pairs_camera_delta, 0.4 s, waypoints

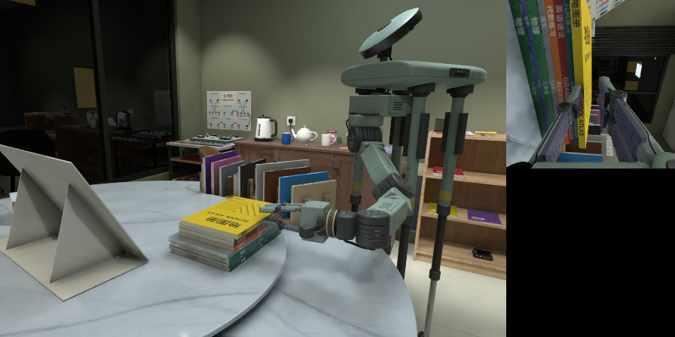R 42 117 804, -86 -4 51, -5 -99 -16, 23. Base. Camera 379, 1 -98 -21

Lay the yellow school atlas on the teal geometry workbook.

position x=+5 y=-4 z=-1 rotation rx=-0.2 ry=+0.1 rz=-0.4 | base forward=+0 left=+0 turn_left=+0.0
